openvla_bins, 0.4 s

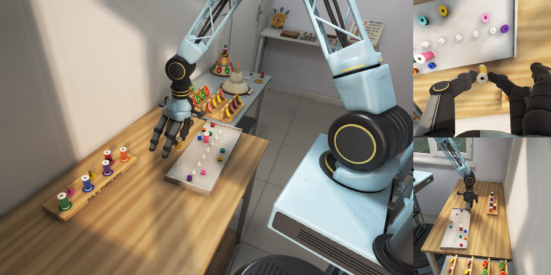R -106 3 1003, -9 83 56, -57 42 -71, 19, tips 0 -22 175, 30 107 169, 0 20 177, -30 107 170. Camera 713, 6 -81 -58

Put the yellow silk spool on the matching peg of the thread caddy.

63 134 99 128 128 128 8 128 128 128 128 121 131 128 128 128 128 123 131
